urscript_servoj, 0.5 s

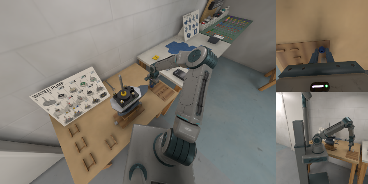R joints 15 55 39 97 -46 45 -95, 587 115 33, 0 0 -100, 63 78 0, 24. Torso joints 464. Base. Head 9 55. Camera -5 161 739, 57 9 -82, 15 -99 0
servoj([0.2599, 0.9564, 0.6798, 1.6979, -0.8040, 0.7876, -1.6546])
rq_move(200)
set_torso([0.464])
set_base([0.000, 0.000, 0.0000])
set_head([0.1526, 0.9577])

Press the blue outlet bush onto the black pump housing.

servoj([0.2593, 0.9575, 0.6795, 1.6966, -0.8043, 0.7879, -1.6548])
rq_move(235)
set_base([0.000, 0.000, 0.0001])
